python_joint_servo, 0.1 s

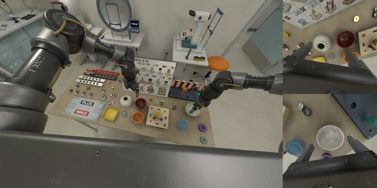R joints 86 49 -120 104 -58 -10 94, 450 -370 941, -1 1 -100, 75 -66 -1, 110. L joints 99 8 -127 95 -54 6 134, 514 104 1007, 0 0 -100, -67 -75 -1, 110. Torso joints 900. Base. Camera 120 3 1583, 54 4 -84, 7 -100 0
right.servo_j([1.505, 0.863, -2.100, 1.820, -1.014, -0.167, 1.640])
right.gripper.move(0.110)
left.servo_j([1.727, 0.136, -2.218, 1.653, -0.939, 0.101, 2.341])
left.gripper.move(0.110)
torso.move(0.900)
base.move(0.000, 0.000, 0.000)

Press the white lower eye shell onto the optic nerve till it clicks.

right.servo_j([1.493, 0.860, -2.109, 1.799, -0.994, -0.178, 1.622])
left.servo_j([1.726, 0.136, -2.218, 1.654, -0.939, 0.100, 2.342])
